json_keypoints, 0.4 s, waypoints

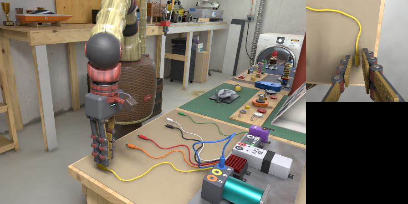R 593 -607 51, -1 -1 -100, 18 -98 1, 20. Base. Camera 1047 -957 418, -60 72 -35, 75 66 4
{"arm": {"points": [594.0, -605.3, 171.0, 589.4, -587.3, 50.7, 596.8, -626.7, 51.2]}, "base": [0.0, 0.0, 0.000]}

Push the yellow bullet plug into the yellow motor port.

{"arm": {"points": [596.7, -605.6, 137.3, 591.9, -587.3, 17.2, 598.9, -626.7, 17.5]}, "base": [0.1, 0.0, 0.000]}
